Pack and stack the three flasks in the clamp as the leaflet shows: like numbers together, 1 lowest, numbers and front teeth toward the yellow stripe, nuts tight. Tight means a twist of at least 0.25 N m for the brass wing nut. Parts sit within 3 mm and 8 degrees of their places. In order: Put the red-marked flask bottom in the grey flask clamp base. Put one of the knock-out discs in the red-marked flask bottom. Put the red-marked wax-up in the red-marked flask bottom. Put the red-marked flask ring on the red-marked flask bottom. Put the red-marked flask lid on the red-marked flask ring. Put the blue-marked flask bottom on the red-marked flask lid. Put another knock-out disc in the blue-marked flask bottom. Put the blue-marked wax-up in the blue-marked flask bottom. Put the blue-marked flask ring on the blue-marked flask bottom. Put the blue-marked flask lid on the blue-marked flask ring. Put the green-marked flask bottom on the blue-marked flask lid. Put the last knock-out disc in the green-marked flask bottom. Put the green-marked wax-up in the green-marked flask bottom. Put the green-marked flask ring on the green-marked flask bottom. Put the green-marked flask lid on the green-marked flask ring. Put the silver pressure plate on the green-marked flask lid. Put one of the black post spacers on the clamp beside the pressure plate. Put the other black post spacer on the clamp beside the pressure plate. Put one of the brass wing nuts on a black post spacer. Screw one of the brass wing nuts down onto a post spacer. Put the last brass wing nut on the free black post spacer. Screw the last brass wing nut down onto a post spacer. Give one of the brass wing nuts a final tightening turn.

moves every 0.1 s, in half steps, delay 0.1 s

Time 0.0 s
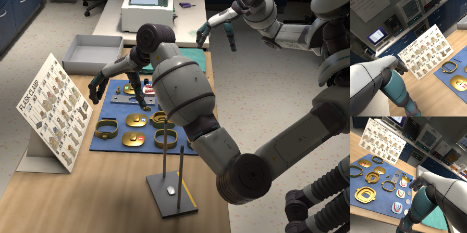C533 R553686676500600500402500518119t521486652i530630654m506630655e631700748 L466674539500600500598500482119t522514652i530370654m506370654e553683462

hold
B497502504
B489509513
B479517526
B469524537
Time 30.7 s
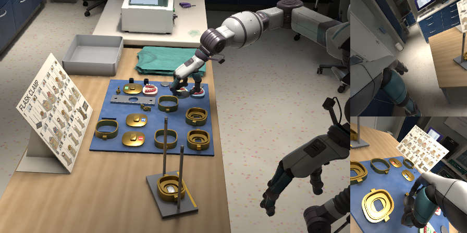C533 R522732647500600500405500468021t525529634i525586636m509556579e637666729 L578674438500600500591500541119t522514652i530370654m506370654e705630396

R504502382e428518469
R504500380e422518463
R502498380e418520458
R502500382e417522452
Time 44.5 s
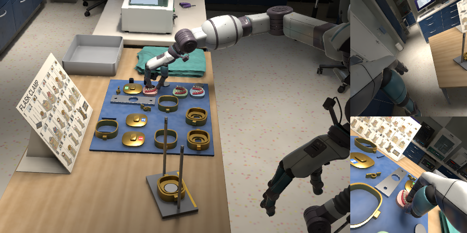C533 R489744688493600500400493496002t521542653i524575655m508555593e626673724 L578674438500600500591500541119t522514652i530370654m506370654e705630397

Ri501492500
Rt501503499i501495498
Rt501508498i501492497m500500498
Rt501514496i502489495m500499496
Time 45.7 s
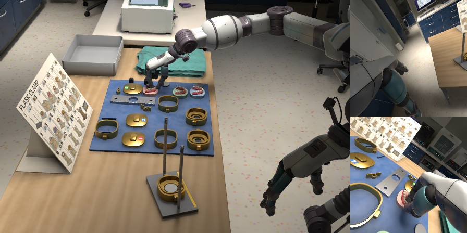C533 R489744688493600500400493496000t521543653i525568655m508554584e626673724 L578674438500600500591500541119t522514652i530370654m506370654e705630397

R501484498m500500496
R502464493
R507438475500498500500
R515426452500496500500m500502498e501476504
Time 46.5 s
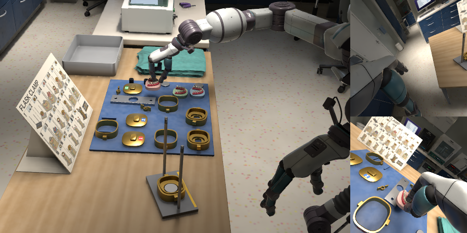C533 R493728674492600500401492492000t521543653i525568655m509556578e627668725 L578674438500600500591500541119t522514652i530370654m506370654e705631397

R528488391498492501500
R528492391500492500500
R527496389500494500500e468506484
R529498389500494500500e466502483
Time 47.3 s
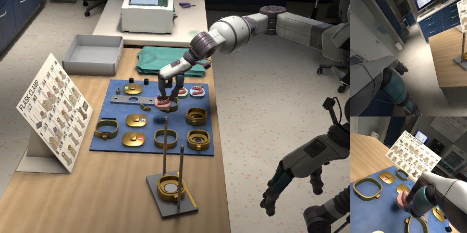C533 R505725629491600499402491482000t521544653i525568655m509556578e615671719 L578674438500600500591500541119t522514652i530370654m506370654e705630396

R527498389500494500500e445512464
R525498388500494500500e442514459
R522498387500492500500e438516452
R523498389500492500500e436514448
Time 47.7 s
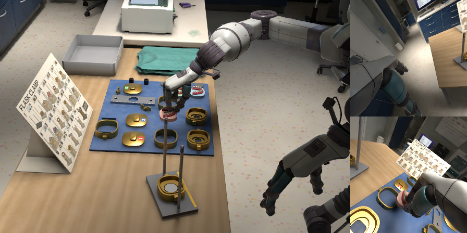C533 R510724607490600498403490478000t521544653i525568655m509556578e604674712 L578674438500600500591500541119t522514652i530370654m506370654e705630396

R523498389501494502500e434514440
R523498389499494502500e438516439
R523500389498494501500e439518435
R526502390500494500500e437516429
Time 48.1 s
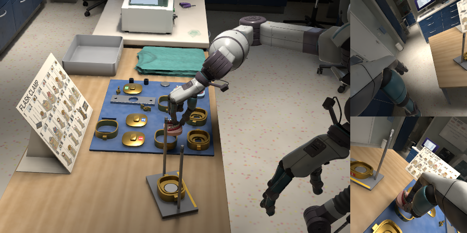C533 R515724584489599498404489474000t521544653i525568655m509556578e591677700 L578674438500600500591500541119t522514652i530370654m506370654e705630396

R529502389501494502500e438514425
R529502389501494502500e441514422
R528502391499494502500e446516418
R522502393498494501500e449514415
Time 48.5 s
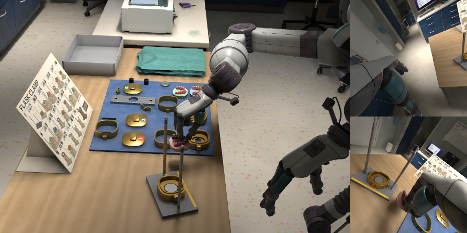C533 R521725562489599497405489470000t521544653i525568655m509556578e579681684 L578674438500600500591500541119t522514652i530370654m506370654e705631397

R513502398500494500500e452510416
R499500404501494502500e456508417
R482500413499494502500e464506423
R468500422499494502500e471504429
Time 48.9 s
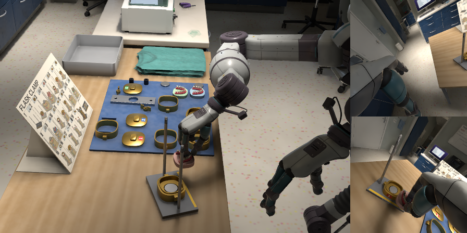C533 R524725541489599497407488466000t521544653i525568655m509556578e569683667 L578674438500600500591500541119t522514652i530370654m506370654e705630396

R457508434499494502500e475504437
R454520445e482510447
R464528465e492516467
R480528483e500516485
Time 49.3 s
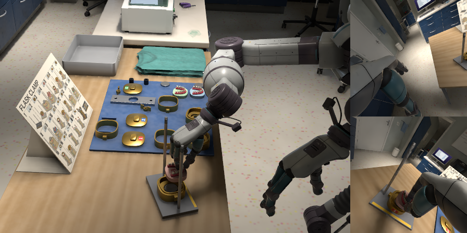C533 R516727526488599496408488462000t521544653i525568655m509556578e563684653 L578674438500600500591500541119t522514652i530370654m506370654e705631397

R495522497498498501500
hold
hold
hold
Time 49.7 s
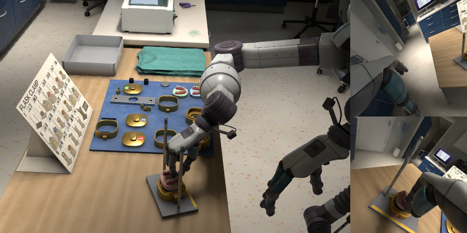C533 R514731524488599496409487462000t521544653i525568655m509556578e563686651 L578674438500600500591500541119t522514652i530370654m506370654e705630397

hold
hold
hold
hold
R498502501498496501500
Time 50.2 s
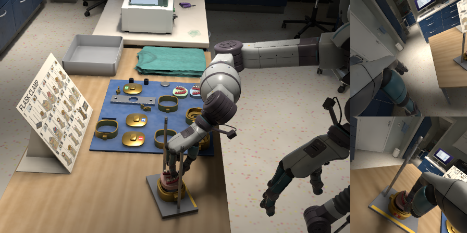C533 R514731524488599495409487462000t521544653i525568655m509556578e563686652 L578674438500600500591500541119t522514652i530370654m506370654e705630396

R498506501498492501500
R498508501498492501500
R500508500498494499500
R500510500
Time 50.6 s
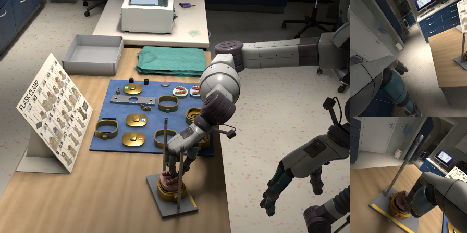C533 R513732524488599494410486458000t521544653i525568655m509556578e564687653 L578674438500600500591500541119t522514652i530370654m506370654e705630397

R501510502
R500510500
R500510500
R500512500
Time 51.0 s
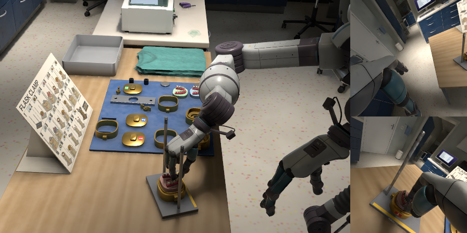C533 R514734524489599493411487457000t521543653i525568655m509556578e565689654 L578674438500600500591500541119t522514652i530370654m506370654e705630397

R500512500
R498514501
R498514499t502515495i502490496
hold
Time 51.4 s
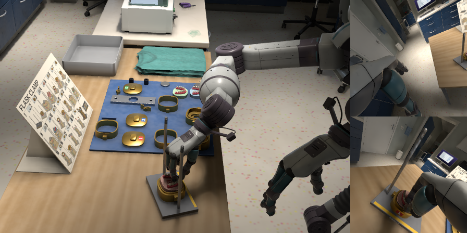C533 R514736524488599493411486457000t521542653i525567654m509556578e565690654 L578674438500600500591500541119t522514652i530370654m506370654e705630397

R498498501500500500500
hold
hold
hold
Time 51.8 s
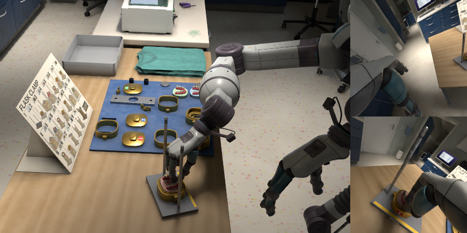C533 R514736524488599493411486457000t521544652i525568655m509556578e565690654 L578674438500600500591500541119t522514652i530370654m506370654e705630397

hold
hold
R498500501
R497502503497498497500
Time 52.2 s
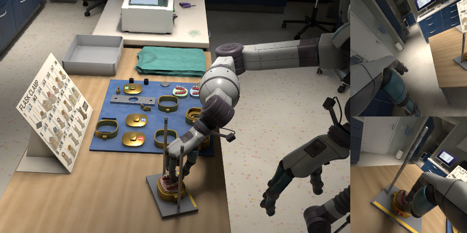C533 R514736524488599493411486457000t521544652i525569655m509556578e565690654 L578674438500600500591500541119t522514652i530370654m506370654e705630397

R497502503496498495500
R497504505494498495500
R497504503494498495500
hold
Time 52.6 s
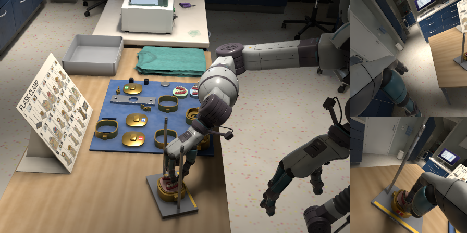C533 R514737524491599490411488456000t521544652i525569655m509556578e566690655 L578674438500600500591500541119t522514652i530370654m506370654e706630397

hold
Rt502511497i501490497
Rt501505499i501496499
Rt500499500i500501500
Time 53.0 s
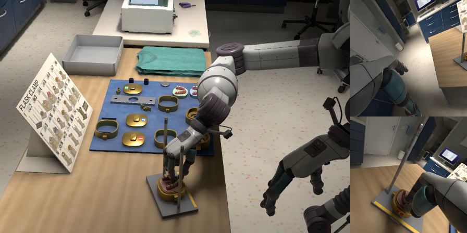C533 R513737524493599489411488456000t521544652i525569655m509556578e566691656 L578674438500600500591500541119t522514652i530370654m506370654e705630397

hold
Rt500499500
Rt500498500i500500499
Rt500497500i500502499
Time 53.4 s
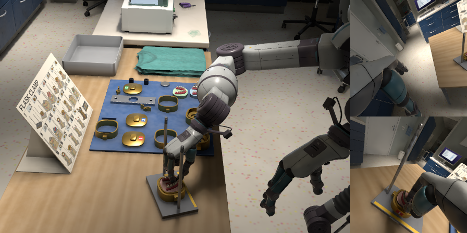C533 R513737524493599489411488456000t522543652i525571655m509556578e566691656 L578674438500600500591500541119t522514652i530370654m506370654e705630397

Rt500494500i500504499
Rt499494500i499504500
Rt499494500i499502500
hold
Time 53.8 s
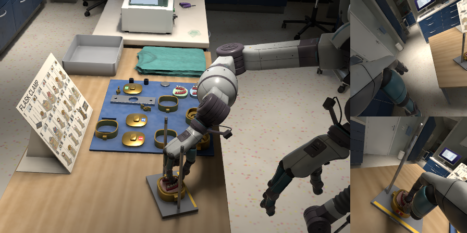C533 R513737525493599489411488456005t522539652i525575654m509556578e566691656 L578674438500600500591500541119t522514652i530370654m506370654e705630397

R501488498503500497500t500496501i500499500
R501468498510500493500t500501501i500502501m500499506
R499452496514500490500t500502501m500498509
R497448497516500489500t500503500m500499506e476444468
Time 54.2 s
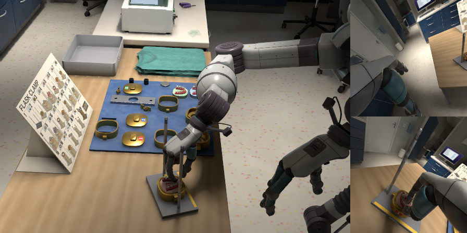C533 R513733524496600493411493455009t521536653i524575655m509555581e565689654 L578674438500600500591500541119t522514652i530370654m506370654e705630397

R499464496512500492500t500502500i499501500m500499507
R499482498m500500507
hold
Rm500500503
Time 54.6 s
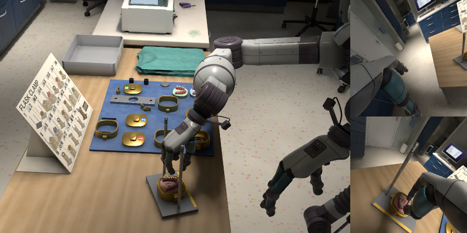C533 R513727524500600500410500455006t521539653i523577655m509554592e562681650 L578674438500600500591500541119t522514652i530370654m506370654e705630396

Rm500500501
hold
hold
Rt500499501i500502500m500500501
Rt500491502i500513502m499501510
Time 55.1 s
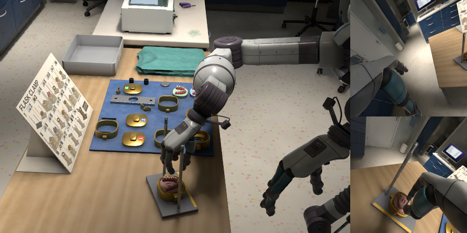C533 R513727524500600500410500455006t521539653i523577655m509554592e562681650 L578674438500600500591500541119t522514652i530370654m506370654e705630396

Rt499473504i500529503m498509533
Rt500460501i507537502m498540555
Rt501458497i508536497m500568550
Rt501471495i509526496m500567529
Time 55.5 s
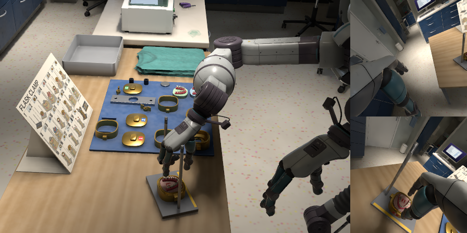C533 R513727524500600500411500455063t521508657i526610658m506573638e562681650 L578674438500600500591500541119t522514652i530370654m506370654e705630397

Ri505515496m503536506
Rm502516499
hold
R507498504t500503501i501495501m501498500
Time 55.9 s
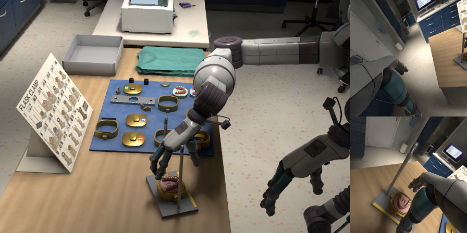C533 R513727524500600500411500455119t522487652i533629654m508625654e562681650 L578674438500600500591500541119t522514652i530370654m506370654e705630397

R522492512t500507501i500491501m500491500
R541488525500502500500t500510501i500488500m500488500
R558492541500506500500t500506500i500495500m500495500
R565498556502506499500t500505500i500496500m500496500e520500554
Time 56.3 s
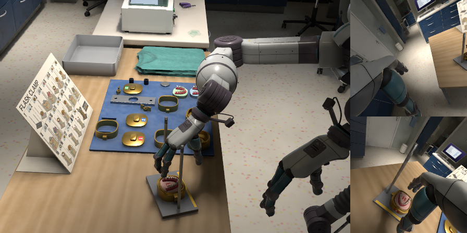C533 R517726527500600500410500456106t522493653i533620655m509620654e563681653 L578674438500600500591500541119t522514652i530370654m506370654e705630397

R559504566502506499500t500501500e525498563
R545504574501508498500t500505501i500495500m500496500e529498571
R527506584499508498500t500503500i500499500m500499500e536500573
R509502591501510498500t500505500i500499500m500498500e540496578
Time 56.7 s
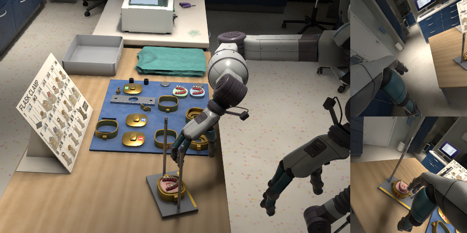C533 R529726540499600500408499460098t522497653i533616655m509616654e568681665 L578674438500600500591500541119t522514652i530370654m506370654e706630397

R492502600501510498500t499501500i500501500m500501501e545492580
R483502605501510498500e549490581
R478504609500510500500m500501500e556490581
R474502610500512500500e559488578
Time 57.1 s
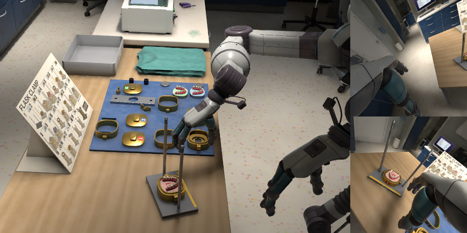C533 R529727559500600500406500467095t521501654i533615655m509616655e577680682 L578674438500600500591500541119t522514652i530370654m506370654e706630397

R474504610500512500500e559486572
R476502609500512500500
R476504609502510499500
R474502610502510499500
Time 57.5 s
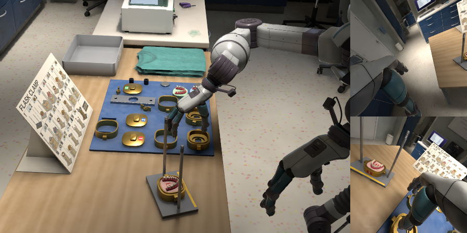C533 R524727582500600500403500474095t521500654i533616655m509616654e589678698 L578674438500600500591500541119t522514652i530370654m506370654e706630397

R474502610500512500500e563484556
R474502610500512500500e562480553
R476502609500512500500e561482549
R476504609500512500500e559488543
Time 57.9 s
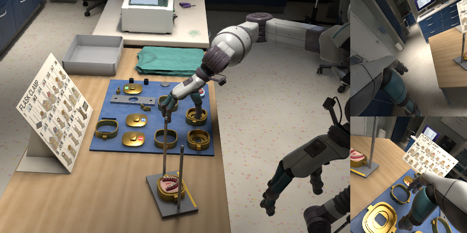C533 R518728604500600500402500482095t521500654i533616655m509616654e602675710 L578674438500600500591500541119t522514652i530370654m506370654e706630397

R474506610500512500500e558488539
R474506610500510500500e554486534
R474506610500510500500e551488531
R476504607500512500500e545488526
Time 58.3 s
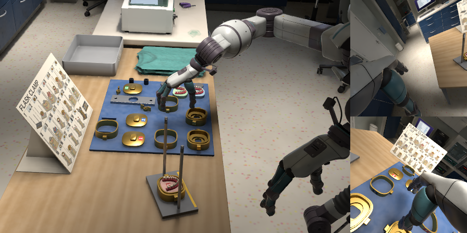C533 R513729626500600500401500490095t521500654i533616655m509616654e614672718 L578674438500600500591500541119t522514652i530370654m506370654e706630397

R476500607501512502500e545488524
R477504605501510502500e539490520
R479516596500510500500e534494517
R483526576502508499500
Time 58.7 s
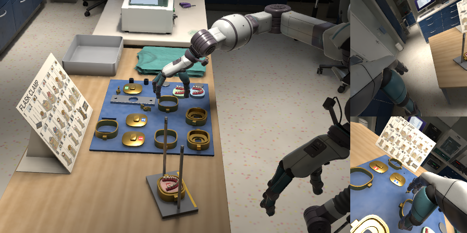C533 R508730651500600499400500498095t521500654i533616655m509616654e625670724 L578674438500600500591500541119t522514652i530370654m506370654e706630397

R488530545
R495528518501502502500
R499516504
hold
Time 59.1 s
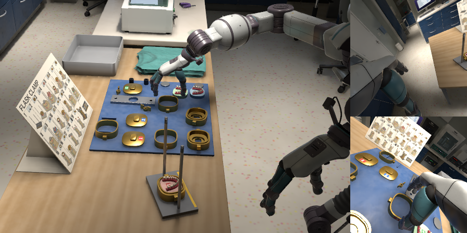C533 R505735659500600499400500501095t521500654i533616655m509616654e627671725 L578674438500600500591500541119t522514652i530370654m506370654e705630397

hold
hold
hold
R487498500500500506500
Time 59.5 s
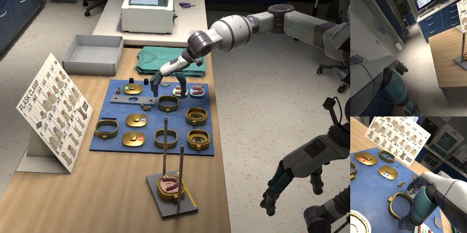C533 R506735659500600500400500501095t521500654i533616655m509616654e627671725 L578674438500600500591500541119t522514652i530370654m506370654e705630397

R475494499500500515500
R460494499501500525500
R456500499502502529500
R470524498502500522500
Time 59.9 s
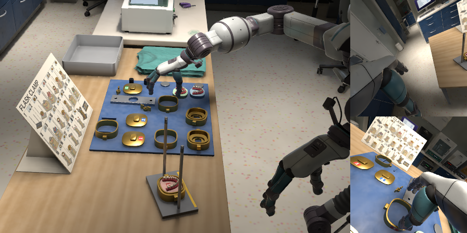C533 R499734659488599500401488501095t521500654i533616655m509616654e627672725 L578674438500600500591500541119t522514652i530370654m506370654e705630397

R491542498500500515500
R511540501
R521522500
R527506500
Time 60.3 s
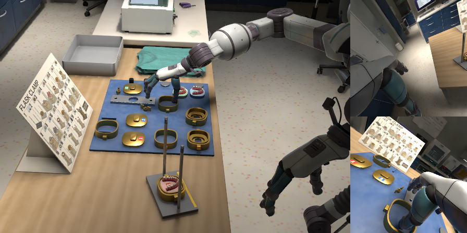C533 R498741659479598500402479502094t521501654i533616655m509616654e628675725 L578674438500600500591500541119t522514652i530370654m506370654e705630397

R527500500
R519490501t500498499
R508476498e503484503
R502464499500500494500t501497499
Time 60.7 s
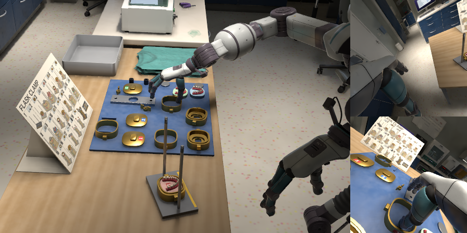C533 R502739659479598500402479502095t521501653i533616655m509616654e631674726 L578674438500600500591500541119t522514652i530370654m506370654e705630397

R502460499501500489500t500499500
R516478499500500479500
R529498500500498471500
R529506500498498473500
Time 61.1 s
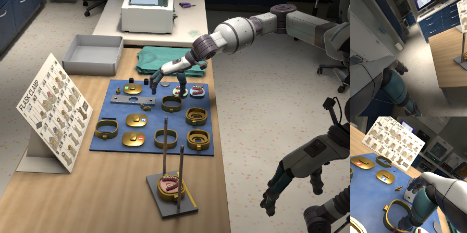C533 R505734659489599501401489502096t521500653i533616655m509616654e630671726 L578674438500600500591500541119t522514652i530370654m506370654e705630397

R520504498499500482500
hold
R504500499
hold
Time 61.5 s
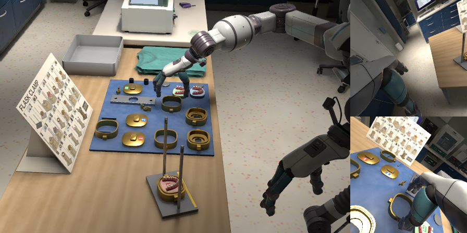C533 R509735659500600500400500501096t521500653i533616655m509616654e629670726 L578674438500600500591500541119t522514652i530370654m506370654e705630397

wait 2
R498514499t500497500i500503500m500503500
R498528499500498500500
R498540499t500498500m500502500
R498540501
